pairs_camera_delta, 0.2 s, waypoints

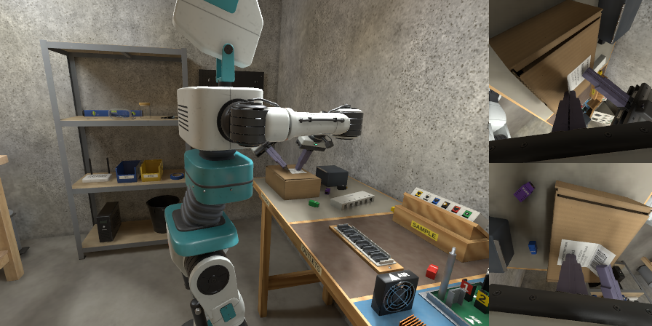R 253 20 1162, -30 76 58, -93 -9 -36, 0. L 180 10 1144, 59 70 -40, 77 -63 4, 0. Base. Camera 422, 2 -97 -26

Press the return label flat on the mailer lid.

R: position x=+0 y=+4 z=+2 rotation rx=+0.1 ry=+0.1 rz=-0.1 grip=+1 | L: position x=+0 y=-1 z=+0 rotation rx=+0.0 ry=+0.1 rz=+0.0 grip=+12 | base forward=+0 left=+0 turn_left=+0.0
